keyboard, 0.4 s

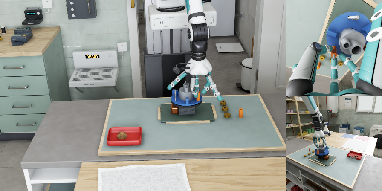R 185 725 1465, 0 100 0, 53 0 85, 26, tips 0 -21 147, 113 -37 129, 13 17 147, -12 17 147, -108 -35 134. Base. Camera 849, -2 44 90, 100 6 0

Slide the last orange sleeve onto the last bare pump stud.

> d5 r40 s1 e2
